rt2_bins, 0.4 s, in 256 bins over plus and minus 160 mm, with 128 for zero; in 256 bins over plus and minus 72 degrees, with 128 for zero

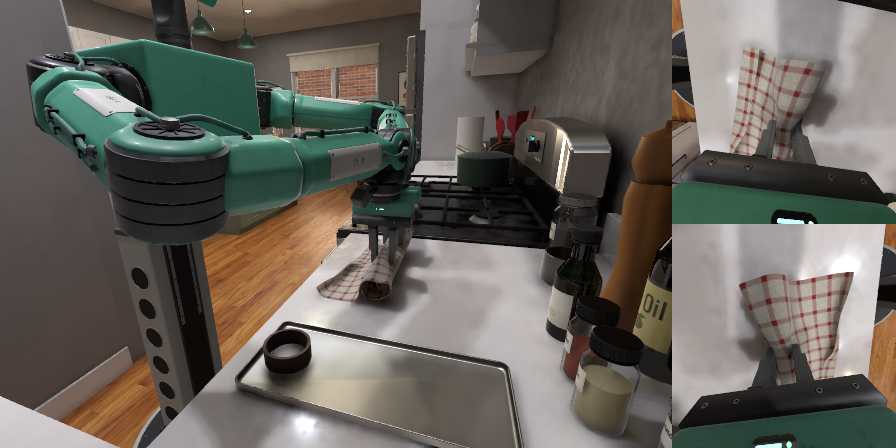R 548 -31 58, 0 2 -100, -100 -3 0, 24. L 542 77 57, 0 1 -100, 100 3 0, 24. Base. Camera 704 -613 320, -38 87 -30, 92 39 -4

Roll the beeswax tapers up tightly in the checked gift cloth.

0 153 128 178 128 128 128 211 153 128 179 128 128 128 213 128 128 128
